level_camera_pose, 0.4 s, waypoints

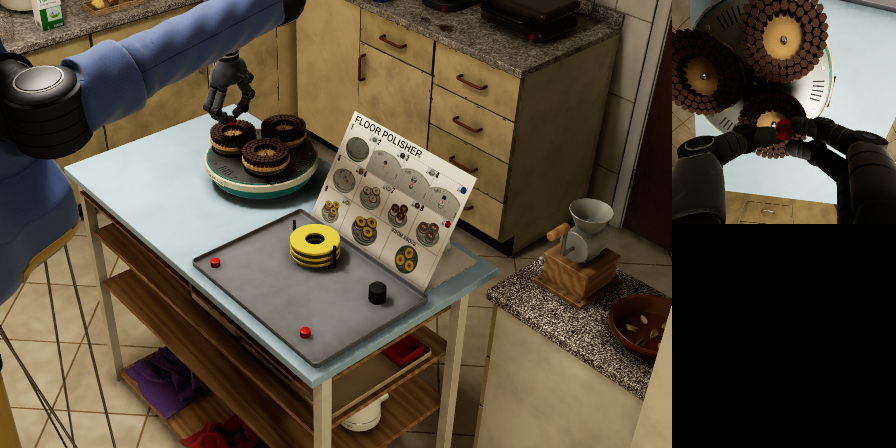R -272 1202 2172, 0 100 -1, -68 -1 -73, 11, tips 0 -19 159, 15 16 160, -15 14 161. Base. Camera 1393, 0 58 81, 100 -1 0
R432800793500600499432499427011t500500500i500500500m500500500 B500500500

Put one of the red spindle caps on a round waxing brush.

R431809799500600500434500424000t500504497i500497498m500495498 B500500501
